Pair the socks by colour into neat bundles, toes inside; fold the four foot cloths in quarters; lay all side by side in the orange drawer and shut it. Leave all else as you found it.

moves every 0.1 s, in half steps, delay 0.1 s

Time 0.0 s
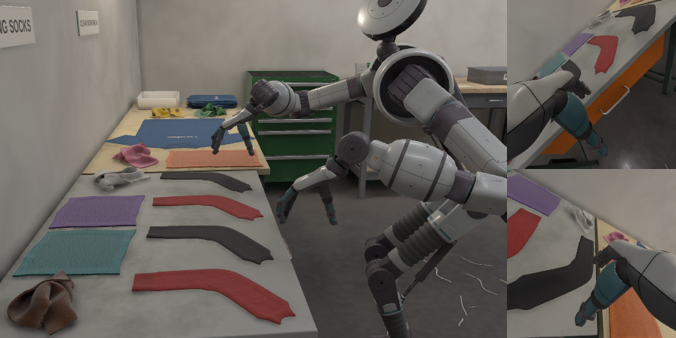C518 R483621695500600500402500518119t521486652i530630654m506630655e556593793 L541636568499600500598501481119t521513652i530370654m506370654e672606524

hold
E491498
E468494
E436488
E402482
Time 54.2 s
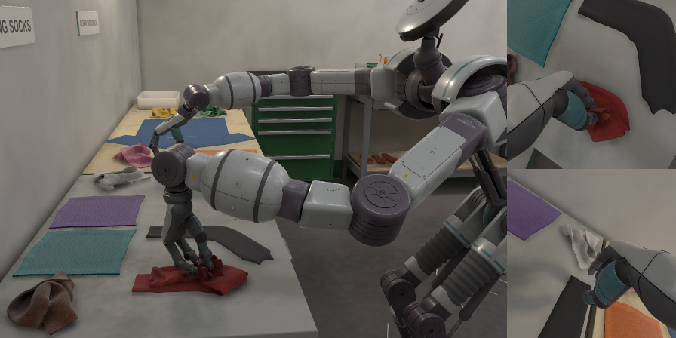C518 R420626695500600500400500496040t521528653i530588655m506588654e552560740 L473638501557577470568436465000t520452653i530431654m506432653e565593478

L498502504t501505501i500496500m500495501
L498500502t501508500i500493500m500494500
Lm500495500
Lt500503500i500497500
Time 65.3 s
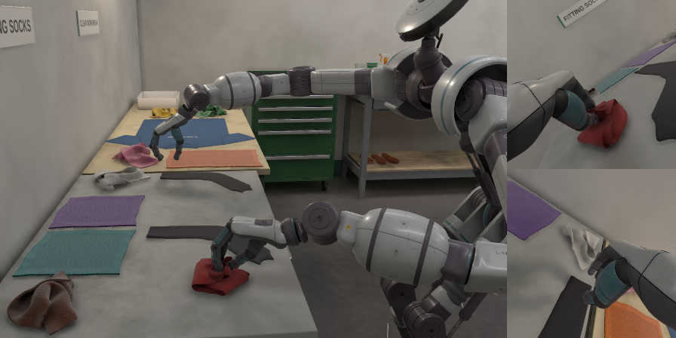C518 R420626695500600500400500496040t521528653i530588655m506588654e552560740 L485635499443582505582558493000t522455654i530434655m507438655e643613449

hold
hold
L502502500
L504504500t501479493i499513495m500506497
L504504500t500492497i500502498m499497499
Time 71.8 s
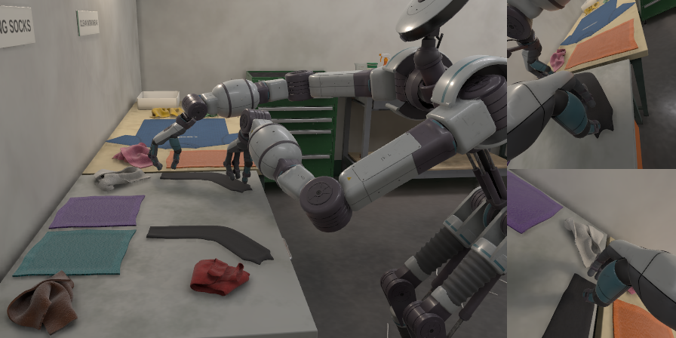C518 R418635695500600500400500496033t522532653i530584655m506585654e550564737 L490635661500600500560500420034t521469653i530415654m506415654e549615540

L500500502
R500500502 L500498502
hold
hold
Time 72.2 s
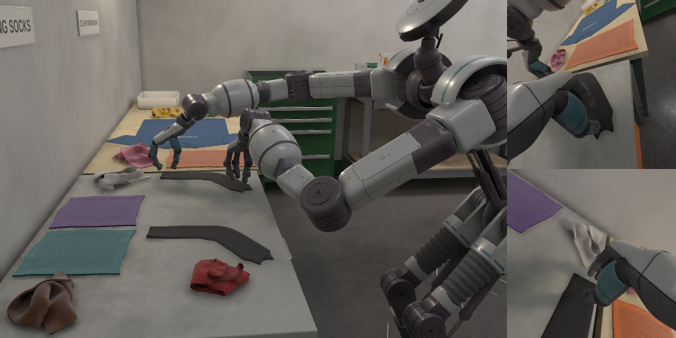C518 R417636695500600500400500496033t522532653i530584655m506585654e550564737 L490635661500600500560500420034t521469653i530415654m506415654e549615541

hold
R500512500 L500514502
R502524498 L500526504
R502528498 L502530504
R502522500 L502524502
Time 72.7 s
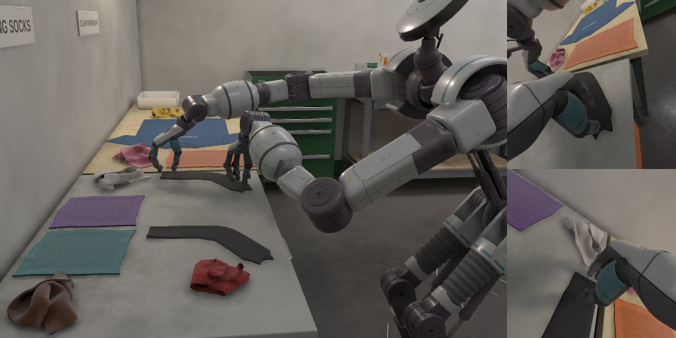C518 R418639695500600500400500496033t522532653i530584655m506585654e550566737 L490639662500600500560500420034t521469653i530415654m506415654e550617541

R502516500 L502518500
R502514500 L500512500
R500510500 L500508500
R500508500 L500508500
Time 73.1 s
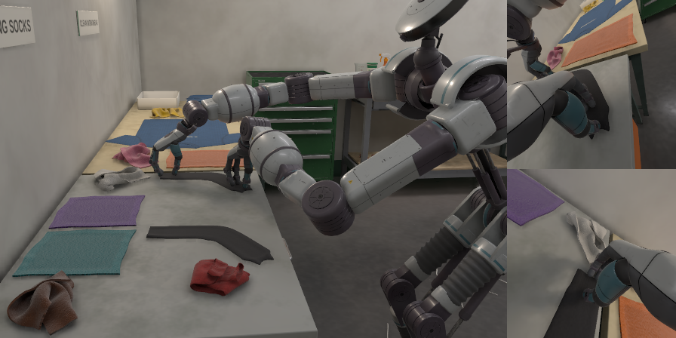C518 R418642695500600500400500496033t522532653i530584655m506585654e550567737 L490642662500600500560500420034t521469653i530415654m506415654e551618541

Rt500499500
Lm500501500
Rt500500501i500499500m500499501 Lt500499500i500501500
Rt500502500i500498500m500500501 Lt500497500
Rt500506499i500496499m500499500 Lt501493499i500503500m500501500
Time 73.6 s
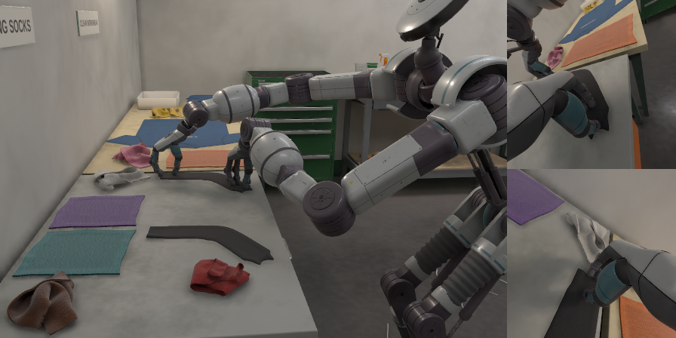C518 R418642695500600500400500496032t521532653i530584655m506584654e550567737 L490642662499600500560501420032t521468653i530416654m506415654e552618541

Rt501507499i500495499m500498500 Lt501491498i500505499m500502499
L498504502t501491498i500506499m500503499
R502506502t501508498i500495499m500497499 Lt500490497i500507498m500504499
R504506502t501510497i500493498m500496499 L498504502t500491497i500507498m500504499
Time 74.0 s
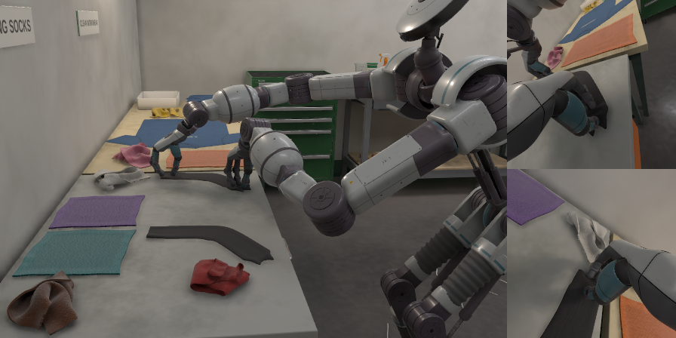C518 R418642695500600500400500496021t522539652i530578654m506582654e550568737 L490643662500600500560500420017t522458651i530422653m506419653e552618541

Rt501516495i500489497m500494498 L498504502t501485496i500510497m500506499e496494500
R504504500t501515495i500490497m500495499 L496502503t501488496i500509498m500505499
R506502501t501512496i500492498m500496499 L496500503t501490497i500508498m500505499
R506502501t501509498m500497500 L498500504t501493498i500506499m500504500
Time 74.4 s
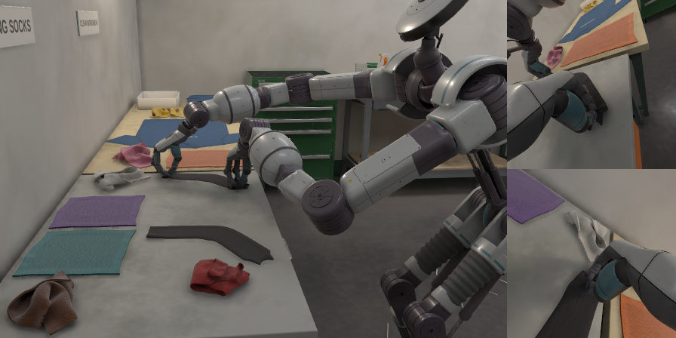C518 R419643695500600500400500496001t523551648i530570651m506575652e551568738 L490643663500600500560500420000t523446648i530430651m506425652e551617542

R504502498t501509497i499493498m500497500 L498500504i499507498
R504500498t501510497i499491498m500497500 L498500504t501493498i499508498m500503500
R504502500t501510497i500490497m500497500 L498500504t501492497i499509497m500504499
Rt501511496i500490497m500497500 L498502504t501491497
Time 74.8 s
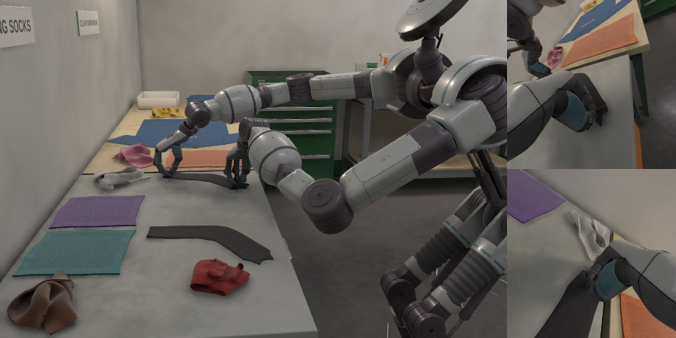C518 R420643695500600500400500496000t523552649i529570653m506572652e551567738 L489643663500600500560500420000t522445648i529430652m506429652e551617542

R502502500t501512496i500489497m500497500 Lt501490497i500510497m500503500
Ri499488496
Rt501513495m500497499 Lt502490497m500503500
Rt501514495i500487496 Lt502489496i500511496
Li500511496m501503499
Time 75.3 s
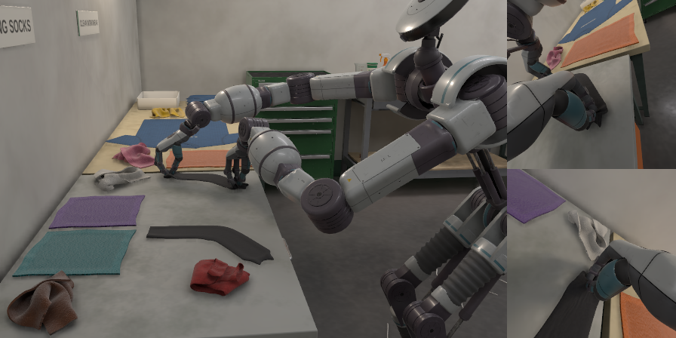C518 R420643695500600500400500496000t522552650i529569653m506569652e551567739 L489643664500600500560500420000t521444649i530431653m506432652e551617543

Rm500497500 L498502502
Rt502515495i499487495 Lm500503499
Rt502515494m500497499 Lt502489496i499511496
Rt502516494i499486495m500496499 L500502500
Li499512496
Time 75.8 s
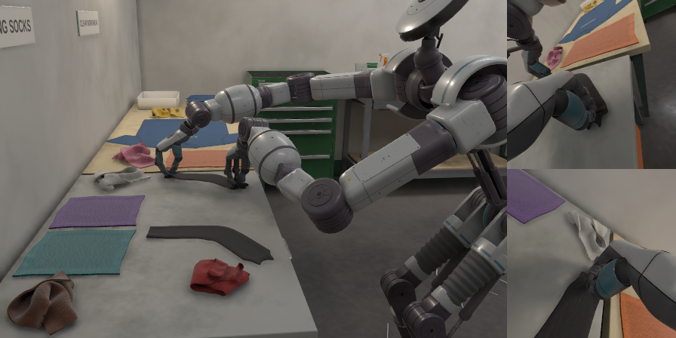C518 R420642695500600500400500496000t522553651i530568654m506567652e552567739 L489643664500600500560500420000t521444649i529432653m506433652e550617543

Lt503488496m501503499
Rt502517493i499485494 Lt503488495
Rm500496498 Lt503487495i500513495m500503499
hold
R500502502 L498500500
R500488502 L500486500t503487495m500503499
R500470500e500482504 L500470500
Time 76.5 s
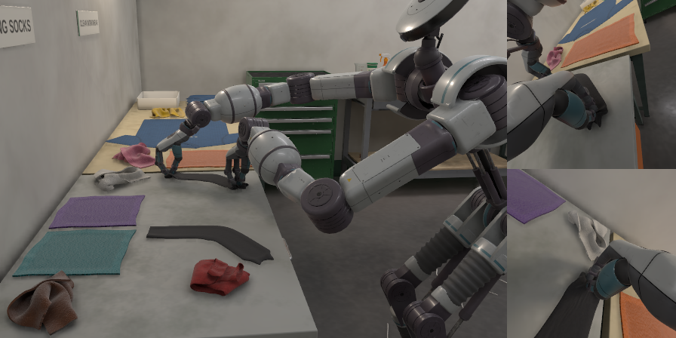C518 R421642695500600500400500496000t522552651i530568654m505567652e552567739 L489642664500600500560500420000t521443650i530432654m506435652e550617543

R500456500m501497499 L500456502
R500452500 L500452500t503487495i499514495
R500450500 L500450500
R500448496 L500448498t500507504i499500501m500499503
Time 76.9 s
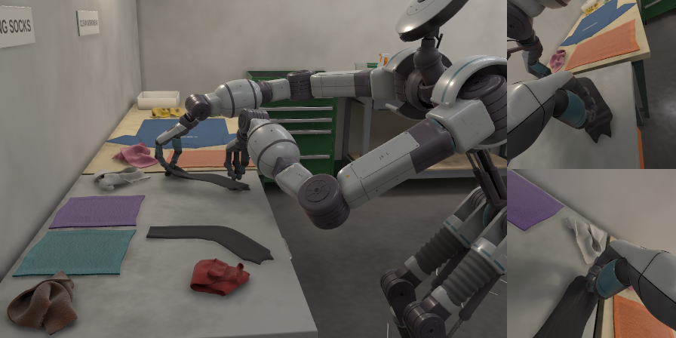C518 R420633695500600500400500496000t522552651i530568654m506567652e552563740 L489633664500600500560500420000t521443650i530432654m506435652e548613544

R501440490 L501440490t500505503i499503500m500500502
R504432480e500470502 L504432480t500506502i500502500m500497502e482466486
R507430473e500468502 L507430473t502492497i500509497m500503499
R507438473e498474500 L507438473t501496499i500504499m500501500
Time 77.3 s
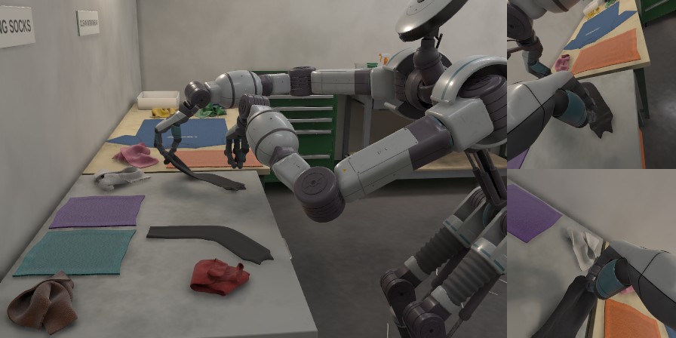C518 R421620693500600500400500497000t522552651i530568654m506567653e552557741 L490620661499600500560500420000t521449653i530433655m506434654e544606541

R504468482 L504468482t501496499i500504499m500502499
Lt501499500i500502499m501500500
R498504502
hold
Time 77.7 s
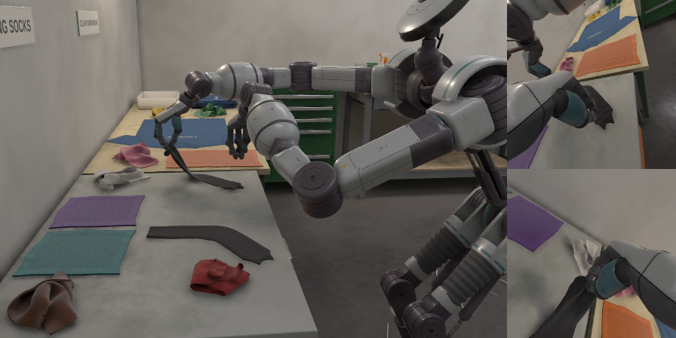C518 R422614690500600500400500496000t522552651i530568654m506567653e552556741 L490614658500600500560500420000t521448653i530433655m506435654e543605540

hold
R500498498 Lm499500500
R500500500
hold
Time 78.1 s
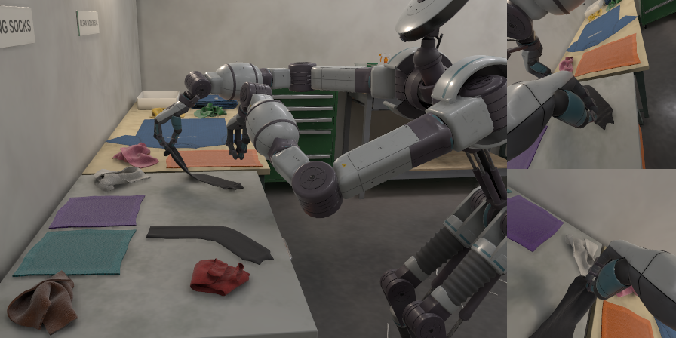C518 R422614690500600500400500496000t522552651i530568654m506567653e552556741 L490614658500600500560500420000t521448653i530433654m506435654e543605540

L498504502500498500500
L491514507500494500500t501501500i499500500m500498500
L484526512500490500500t501503500
L480532514500486500500t500508500i500495500m500494500
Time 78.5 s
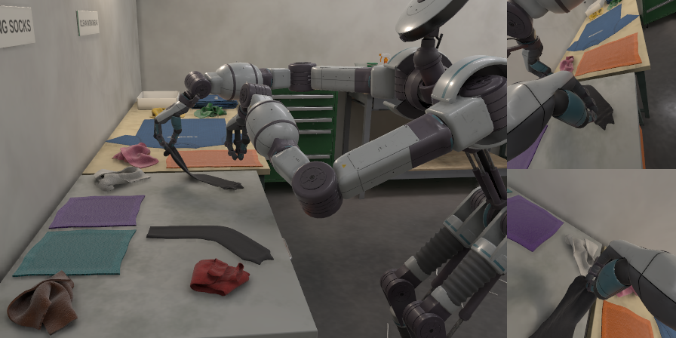C518 R422614690500600500400500496000t522552651i530568654m506567653e552556741 L489616659500600500563500422000t521448653i530433655m506434654e544606541

R500500500 L480532514500486500500t500504500i500498500m500497500
L482530514500488500500t500506500i500495500m500495500
L484530512500490502500i500498500
L487530508500490502500t500506500i500495500m500494500
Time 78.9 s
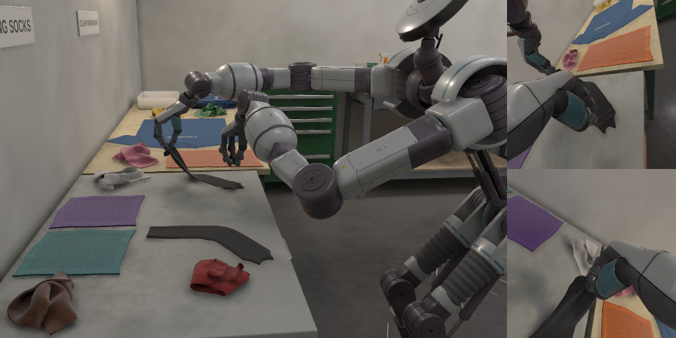C518 R422614690500600500400500496000t522552651i530568654m506567653e552556741 L485622662500600500570499429006t521455653i530429654m506429654e545608545

L487530508500490500500t500503500i500498500m500497500
L487528508502492500500t500505500i500495500m500495500
L491526509500494502500t501502500i500497500m500498500
L493528505500494502500t501505500i500494500m500495500
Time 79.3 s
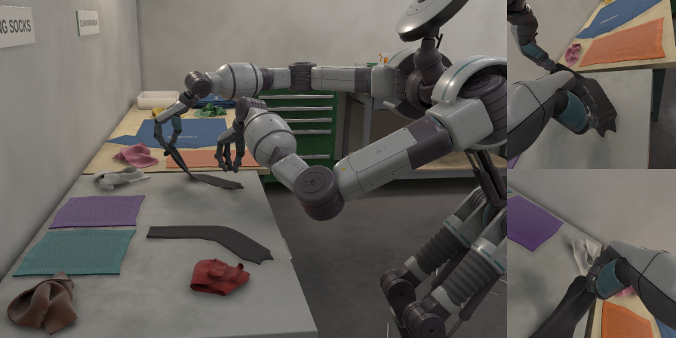C518 R422614690500600500400500496000t522552651i530568654m506567653e552556741 L482629664500600500574500433016t521460653i530425654m505424654e546611547

L493528505500494500500t500503500i500497500m500498500
L496526502t500505500i500495500m500495500
L498524502i500498500m500497500
L498528500t500505500i500495500m500495500
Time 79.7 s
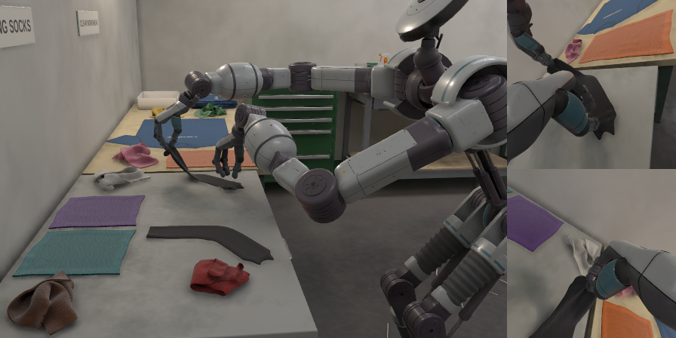C518 R422614690500600500400500496000t522552651i530568654m506567653e552556741 L481634665500600500576500436025t521465653i530419654m505419654e547613548

L498530500t500503500i500498500m500498500
L500530500t500505500i500495500m500495500e505508493
L500526500t500502500i500498500m500498500
L500518500t500505500i500495500m500495500
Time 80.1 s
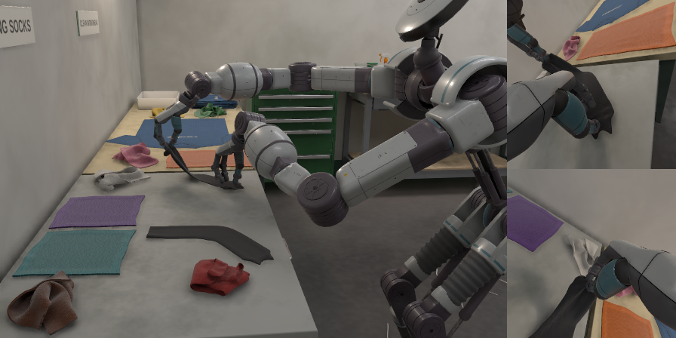C518 R422614690500600500400500496000t522552651i530568654m506567653e552556741 L481641665500600500576500436034t521469653i530415654m505415654e549615548

L502512500t500506500i500494500m500494500
L500506500
L500504500t500503501i500495501
Li500496501m501498501
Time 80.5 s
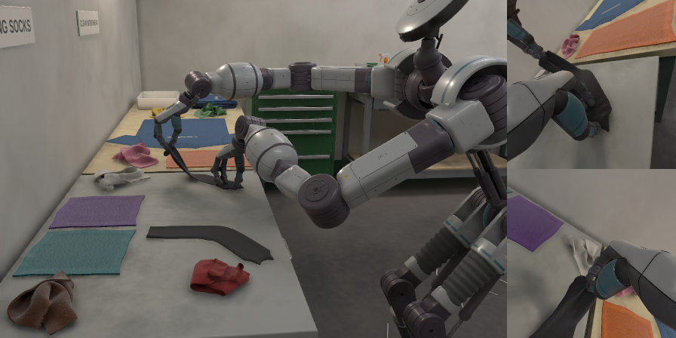C518 R422613690500600500400500496000t522552651i530568654m506567653e552556741 L481642665500600500576500436046t521475653i530410654m505409654e549616548

Lm501499501
hold
Lt500498500i500501500m500502500
L498504502t501496500i500502500m500501500
Lt501492499i500505499m500502499
L496504502t500497500i500503500m500503500
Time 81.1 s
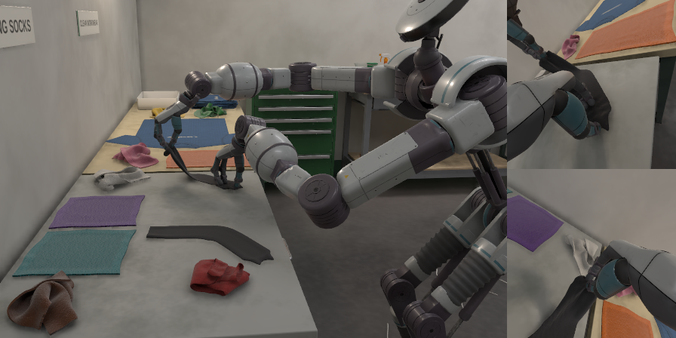C518 R422614690500600500400500496000t522552651i530568654m506567653e552556741 L481642665500600500576500436041t522472653i530411654m506410654e549616548

L496504503t500496499i500503500m500501500
L496504503t501489498i500507499m500504500
L496504503t502479495i500513497m500507498
L496504503t502478494i500514497m500508498
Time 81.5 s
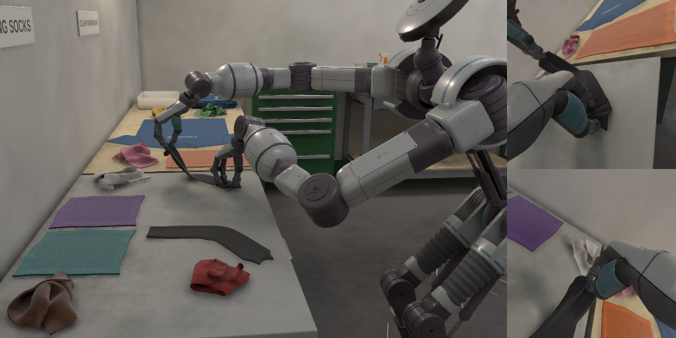C518 R422614690500600500400500496000t522552651i530568654m506567653e552556741 L480643666500600500576500436023t523460651i530419653m506415654e549615549

L496502503t501484495i500511497m500507498
L496500503t500491497i500507498m500506499
L496500503t500495499i500505499m500505500
L496500503t500495499i500506499m500504500
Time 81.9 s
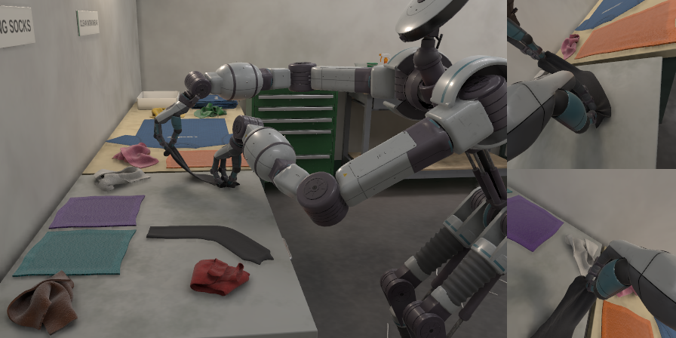C518 R422614690500600500400500496000t522552651i530568654m506567653e552556741 L479643666500600500576500436001t523447648i530428651m506423652e549615550

L496500503t500494499i500507499m500503500
L496500503t500492498i500508498m500504500
Li499509498m500504500
L498502502t501490497i499509497m500504499
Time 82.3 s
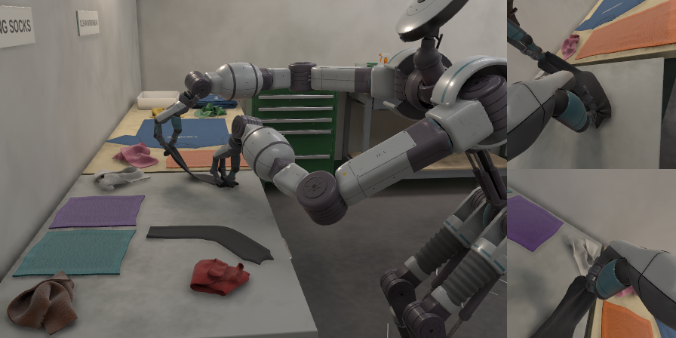C518 R422614690500600500400500496000t522552651i530568654m506567653e552556741 L478643667500600500576500436000t522444648i530431652m506427652e548615551

L498502504i499508497m500504499
Lt502491497i500509497e494490497
Lm500503500
Lt502490496i500510497m500503499e495490493
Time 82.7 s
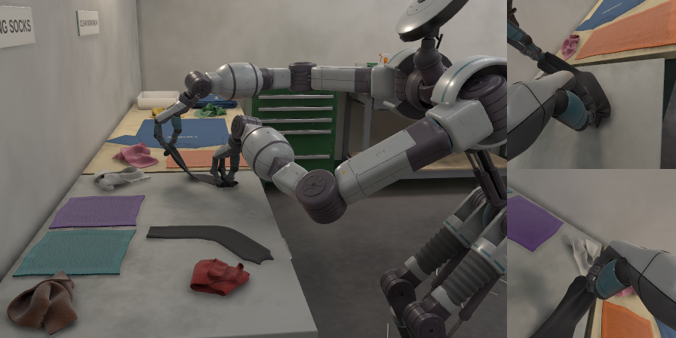C518 R422614690500600500400500496000t522552651i530568654m506567653e552556741 L478643668500600500576500436000t521444649i530431652m506429652e547613550

L500502500m500504499
Lt502489496i499510496
hold
Li500511496
Lm500504499
Lt503488496
hold
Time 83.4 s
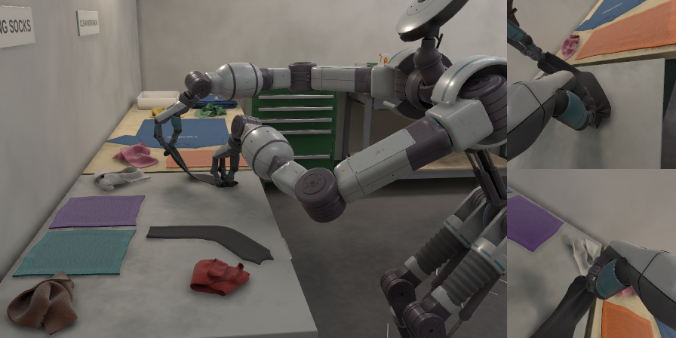C518 R422614690500600500400500496000t522552651i530568654m506567653e552556741 L478643668500600500576500436000t521444649i530432653m506431653e547612550

Li499511496m500504498
L500498500t502487495i499512496m500505498
L500486498
R500498500 L502470498500502500500i499513495
R500496498 L502460498500504500500m501505498
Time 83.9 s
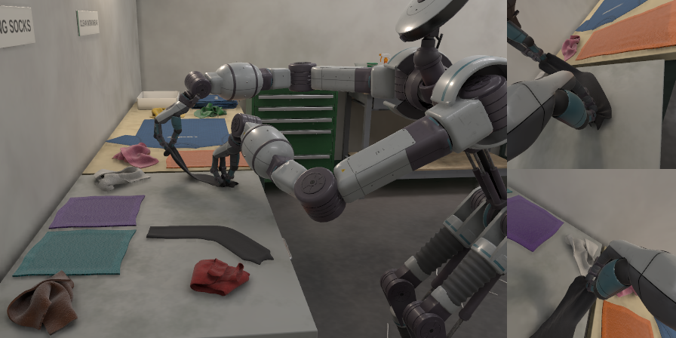C518 R422614690500600500400500496000t522552651i530568654m506567653e552556741 L478640667500600500576500435000t521444650i530432653m505431653e546611550

R500494498 L504458497500506500500t503486494
R500494498 L507458495500506500500
R500494496 L507454493500506500500
R501494494 L509448489500508500500
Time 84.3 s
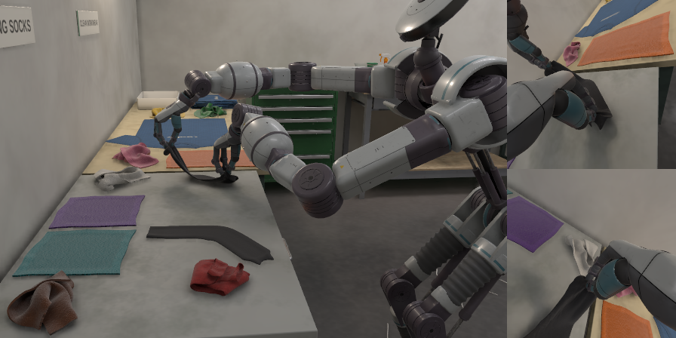C518 R422612689500600500400500496000t522552651i530568654m506567653e552555741 L479630666500600500573500432000t521444650i530432653m506432653e544608548

R503492492 L512442483500510500500e486472480
R503488488 L515440476500510498500e485470474
R504486484 L516438470500512498500
R504488480 L520444466500510498500
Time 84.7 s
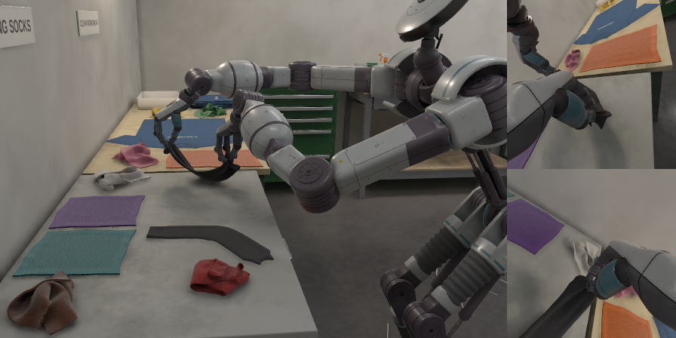C518 R423610687500600500400500496000t522552651i530568654m506567653e551555740 L482618662500600500568500426000t521444650i530432653m506432653e542602543

R505488478 L519452462500508500500
R508488469 L517462456500508500500
R509486457 L519472444498506498500
R513484439e489490489 L520476432498504498500
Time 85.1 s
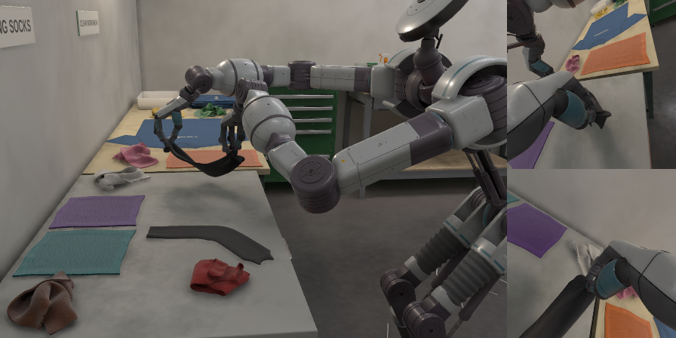C518 R424607680500600500400500496000t522552651i530568654m506567653e550554739 L487609652499600500563500423000t521444650i530432653m506432653e542600534

R517484424e486488484 L520478420500504498500
R521484410e481490478 L521480410500504498500
R522484402e472492468 L521482406500504498500
R522488402e474494469 L522486404
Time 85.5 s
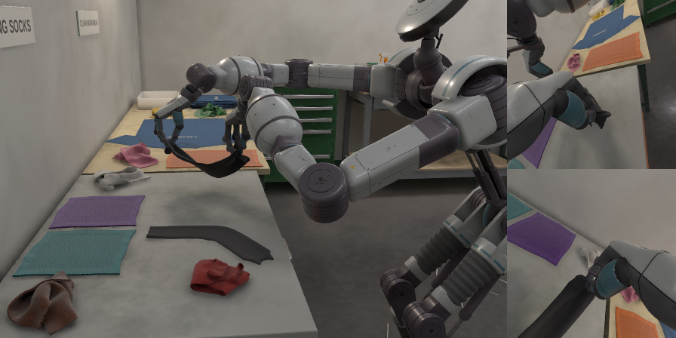C518 R428604662500600500400500496000t522552651i530568654m506567653e546552734 L491604633499600500561501421000t521444650i530432653m506432653e546601518

R520494404e468496462 L519492408
R519494412e472496464 L519494414498502500500
R518496418e476496467 L518498418
R518498420e472498462 L518500420500500498500
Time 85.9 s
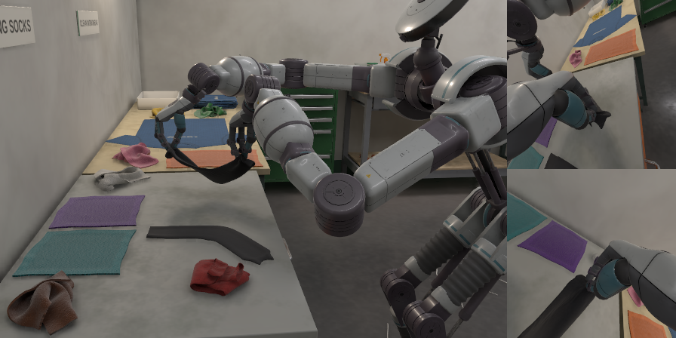C518 R433603642500600500400500496000t522552651i530568654m506567653e540551727 L496603614499600500560501420000t521444650i530432653m506432653e553602502

R518500418e473498460 L518502418
R519502414e471500456 L518504416
R519500414e472498452 L517500413
R519504414e470500448 L519502414
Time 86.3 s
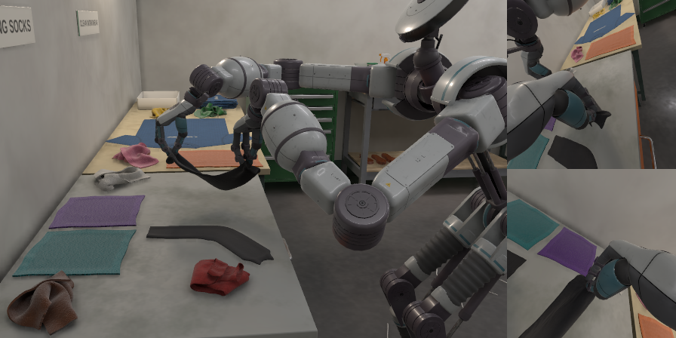C518 R437603624500600500400500496000t522552651i530568654m506567653e534551717 L500603596499600500560501420000t521444650i530432653m506432653e563603487

R518502416e470498446 L519500414
R518506418e474502450 L518504416
R516500419e476498451 L516500419
R517504424e474500445 L517506426
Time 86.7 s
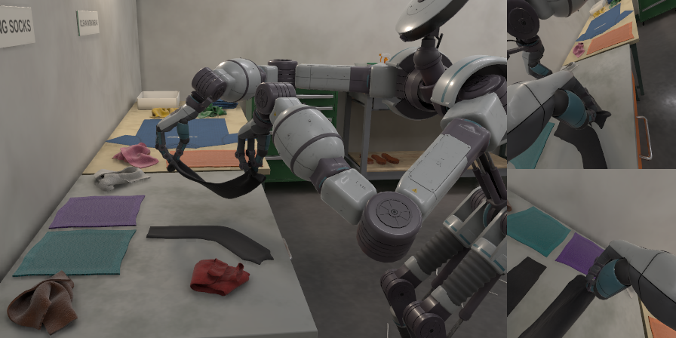C518 R441604606500600500400500496000t522552651i530568654m506567653e528551706 L504604578500600500560501420000t521444650i530432653m506432653e574602474

R515500427e480500451 L515502429
R514504435e481502453 L514504435
R513506443e483502456 L511504441
R510504451 L508504451
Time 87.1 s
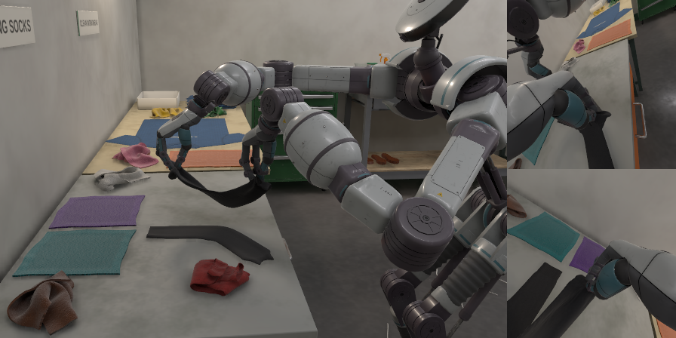C518 R444604592500600500400500497000t522552651i530568654m506567653e524551696 L506604564499600500560500420000t521444650i530432653m506432653e585600464

R509504461 L509506461
R505506472 L505506472
R502506482 L502506482
R501514490 L501514492
